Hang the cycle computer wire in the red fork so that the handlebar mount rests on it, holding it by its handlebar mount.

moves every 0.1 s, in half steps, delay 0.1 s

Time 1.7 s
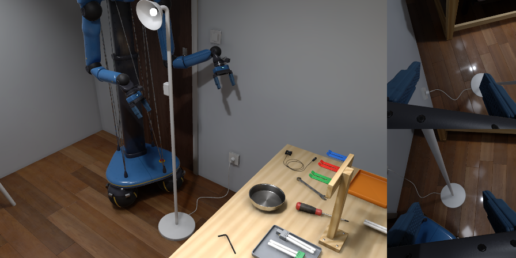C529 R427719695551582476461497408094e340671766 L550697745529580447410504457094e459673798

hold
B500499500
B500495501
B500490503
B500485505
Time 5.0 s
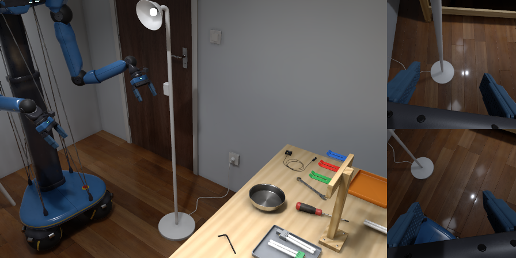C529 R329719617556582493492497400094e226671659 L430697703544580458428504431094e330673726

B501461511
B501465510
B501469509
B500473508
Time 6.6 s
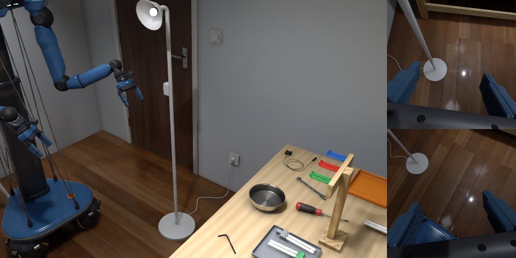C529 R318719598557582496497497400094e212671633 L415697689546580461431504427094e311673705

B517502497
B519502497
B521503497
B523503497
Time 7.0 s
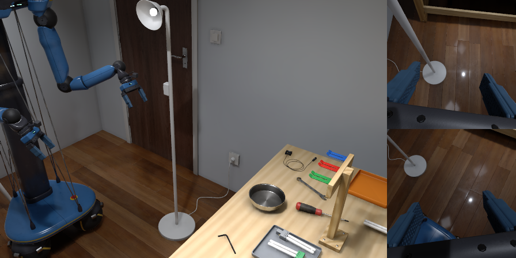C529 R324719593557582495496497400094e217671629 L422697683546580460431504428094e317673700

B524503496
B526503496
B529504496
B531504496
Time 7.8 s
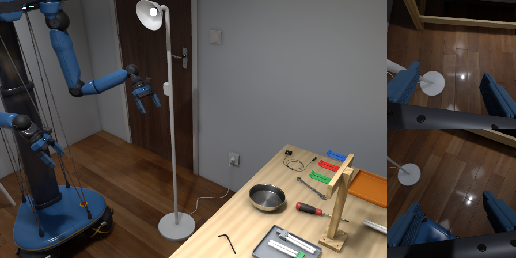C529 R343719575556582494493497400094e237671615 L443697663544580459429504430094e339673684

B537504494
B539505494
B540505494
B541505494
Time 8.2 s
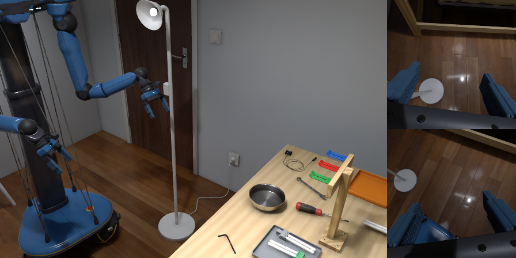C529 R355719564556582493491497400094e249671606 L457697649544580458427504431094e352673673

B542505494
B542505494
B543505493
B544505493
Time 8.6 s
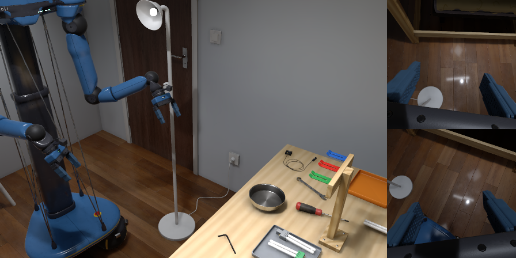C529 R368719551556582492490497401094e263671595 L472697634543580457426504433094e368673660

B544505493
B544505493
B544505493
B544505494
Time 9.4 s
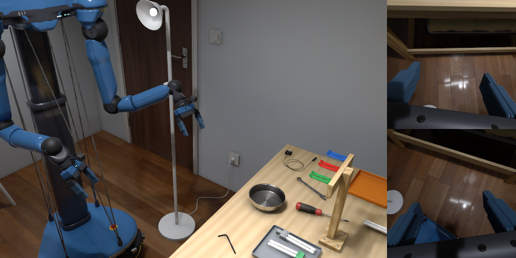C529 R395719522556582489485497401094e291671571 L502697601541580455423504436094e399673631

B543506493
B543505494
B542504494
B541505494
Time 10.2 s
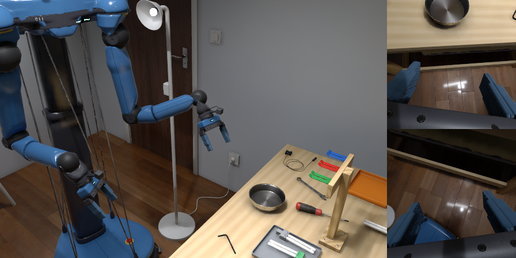C529 R419719494555582487481497402094e318671547 L529697569539580454421504439094e427673603

B535504495
B534504495
B532504495
B530504495
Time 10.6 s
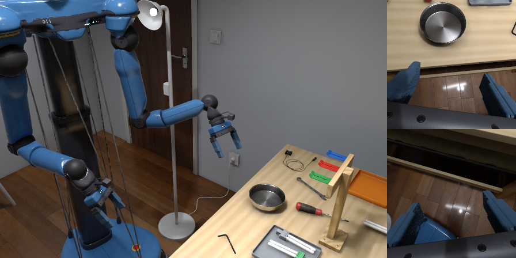C529 R428719483555582486480497402094e328671536 L539697555538580453420504440094e439673591

B529504496
B527503496
B525503496
B523503496
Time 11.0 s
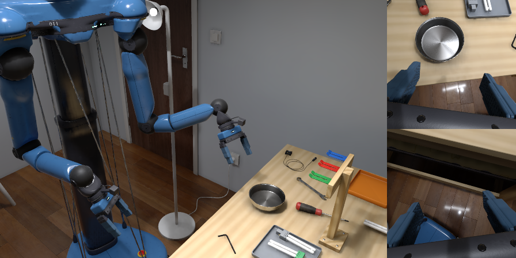C529 R436719473555582486478497402094e337671528 L548698544538580453419504441094e448673581

B521502497
B519502497
B517502497
B515502498
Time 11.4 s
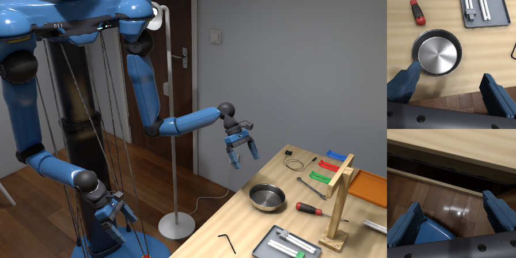C529 R441719466555582485477497403094e343671521 L554697536537580452418504442094e455673573

B513502498
B511501498
B508501499
B506501499
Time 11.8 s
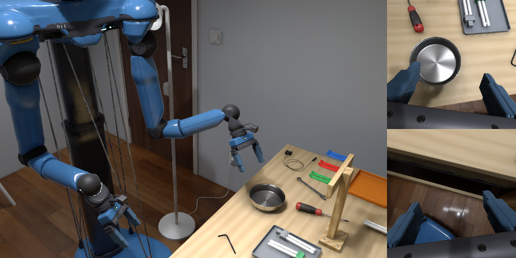C529 R445719461555582485477497403094e347671517 L558698531537580452418504443094e459673568

B504501499
hold
hold
hold
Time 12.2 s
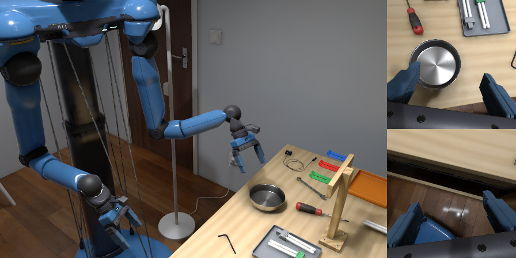C529 R446719460555582485477497403094e348671516 L559697530537580452418504443094e461673567

B501502501
B504508504
B508517508
B512527513
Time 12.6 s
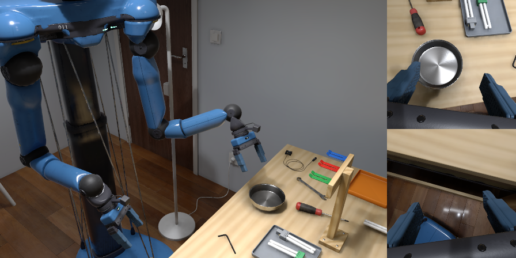C529 R448719461555582485478497403094e350671516 L561697532538579453419504442094e462673568

B516536517
B519544521
B522550524
B524555526
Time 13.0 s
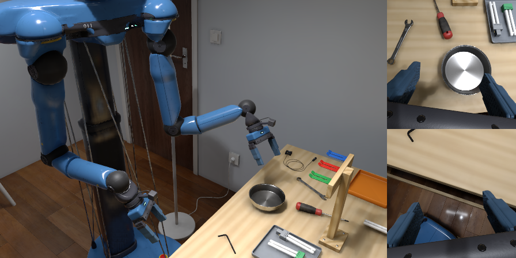C529 R472719469556582488483497401094e368671518 L581697545540580455422504438094e477673574

B525557528
B525559529
B526560529
B525558528
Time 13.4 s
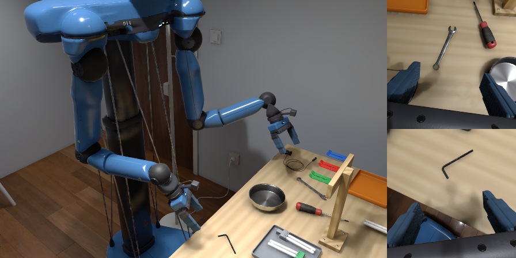C529 R507719482556582493492497400094e398671522 L608697568544580458428504431094e502673588

B524555527
B522550524
B519543521
B515535518
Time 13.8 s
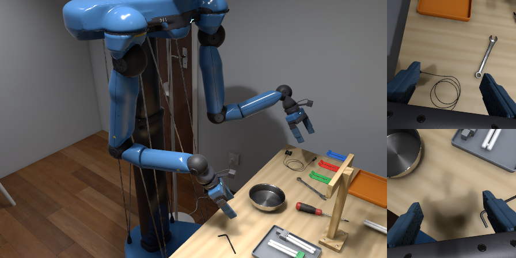C529 R538719497556583497500497400094e427671528 L632698591547580462433503426094e525673603

B512528514
B509519509
B504509504
hold
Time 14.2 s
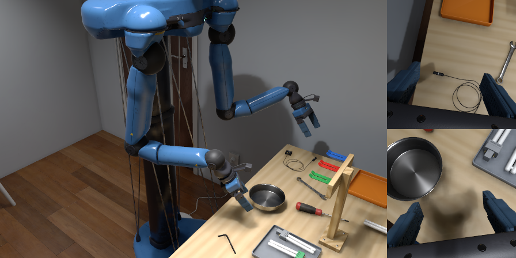C529 R551719505556583499504497400094e442671533 L642698603548580463436503423094e536673611

hold
hold
hold
hold
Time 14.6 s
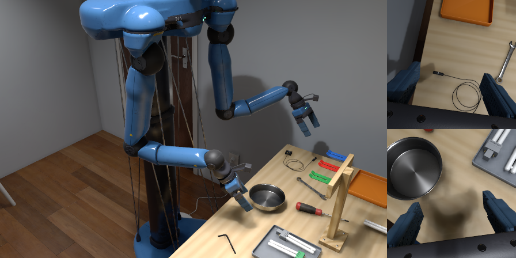C529 R550719505557582500504497400094e442671533 L640697602549580464436504423094e537673612

L501508506504508501500
L493512511508516500500
L489516514510524500500
L486520517510532500500
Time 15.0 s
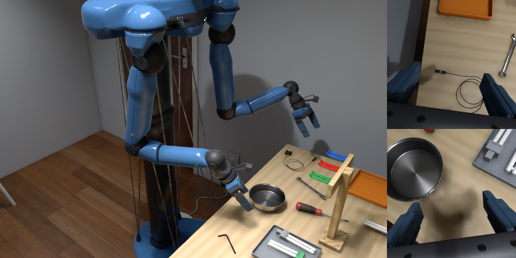C529 R551719505557582500504497400094e442671533 L640699604545581463430507429094e537673612

L483522521512534501500
L485522521513534499500
L487522520511536498500
L485520521508536500500
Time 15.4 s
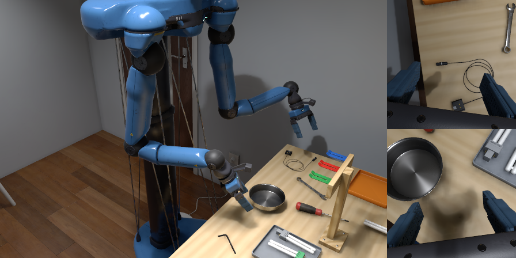C529 R550719505557582500504497400094e442671533 L637704608536584460414513451094e540672613

L483518521506534499500
L483518521507534497500
L483520521507536497500
L483518521507536497500
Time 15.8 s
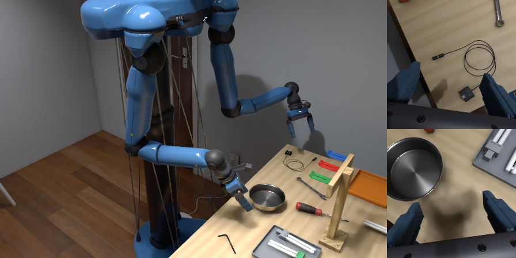C529 R550719505557582500504497400094e442671533 L633709613525586456404516477094e543672615

L483518521505536497500
L483520521503536497500
L483520521501534496500
L481518520501536496500
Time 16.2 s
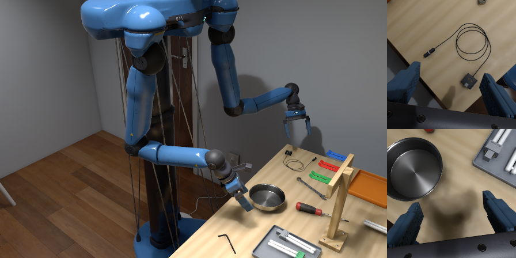C529 R551719505557582500504497400094e442671533 L630713618515587453402519505094e546671617

L479518522501536496500
L479520522499536494500
L479520522499536494500
L479520520499534496500
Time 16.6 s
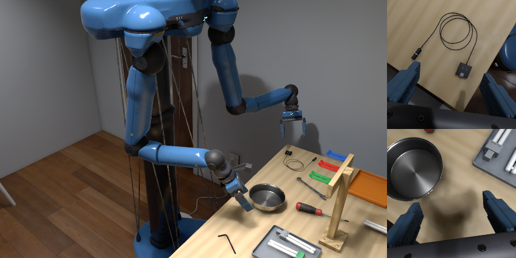C529 R550719505557582500504497400094e442671533 L625718623505586449408524532094e549670620

L482520516497528495500
L485516513497522495500
hold
L498500501500504500500
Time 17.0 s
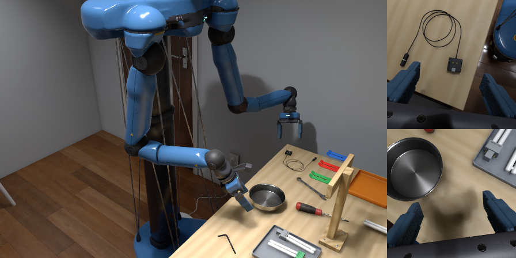C529 R551719505557582500504497400094e442671533 L622722626498585447417528548094e551669622

hold
L500500500
L500502500500498502461
L501510496500500508500
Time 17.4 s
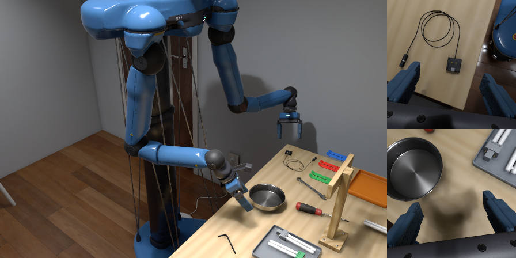C529 R550719505557582500504497400094e442671533 L622722626497585447417527549094e552669622

L502520490498502516500
L504530484497502524500
L504538482495504530500
L501538486497504530500
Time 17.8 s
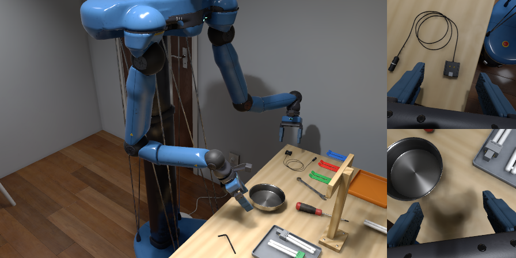C529 R550719505557582500504497400094e442671533 L622727623484583446415516550074e557667623

L499536487498502528500
L496530489497502520500
L494524490499502512500
L495520495
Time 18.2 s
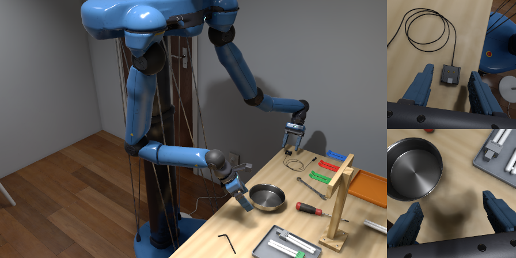C529 R551719505557582500504497400094e442671533 L622735621467577445414501552055e570661626

L499514498
L499506498
hold
hold
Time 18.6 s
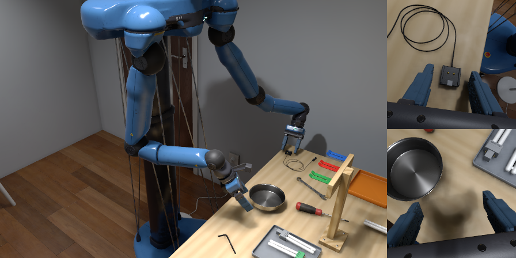C529 R550719505557582500504497400094e442671533 L621737620466577445414499552055e572660627

L500500500500500500460
L500500500500500500460
L500500500500500500460
hold
L500498500500500500460
L500498500500500500468
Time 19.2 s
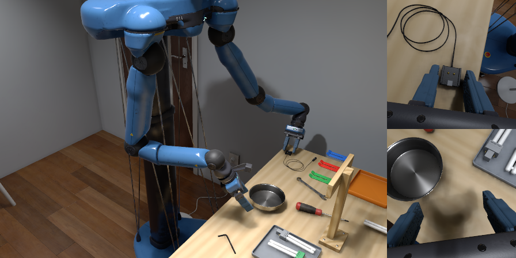C529 R550719505557582500504497400094e442671533 L621738620466577445414499552033e572660627

hold
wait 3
L503482495
L508462485503498497500
L518452459505500487500
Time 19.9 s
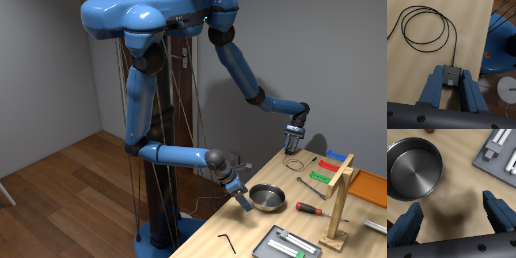C529 R551719505557582500504497400094e442671533 L621736619466577445414499552029e572660626

L528450431505504477500
L532458417505508470500
L531470411504512466500
L529474410504512464500
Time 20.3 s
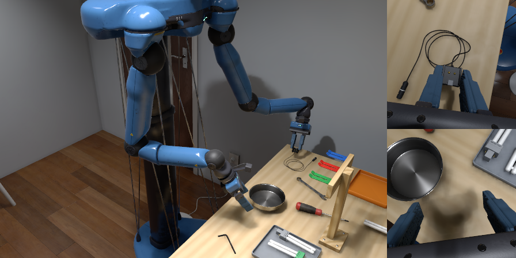C529 R550719505557582500503497400094e442671533 L627726606478584450417511554029e562666618

L524476413504514466500
L519476416504516466500
L515474417506516466500
L511472416505518468500
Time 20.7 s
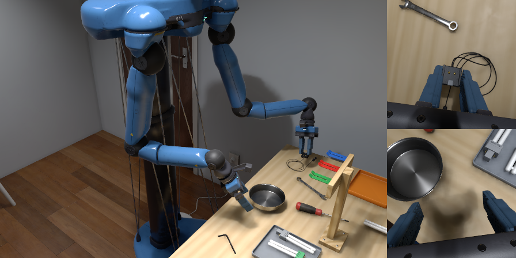C529 R551719505557582500504497400094e442671533 L632720587496589454429529564029e554669611

L509470418505518468500
L504468421507520469500
L499464424507520471500
L495460425507522471500
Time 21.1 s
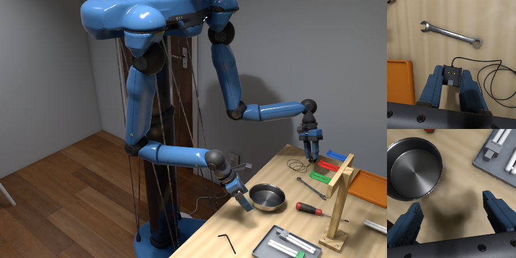C529 R550719505557582500503497400094e442671533 L633714569511590458448541575029e548671607

L492456426509522471500
L488454427508522473500
L482450428508524473500
L477444431508524473500
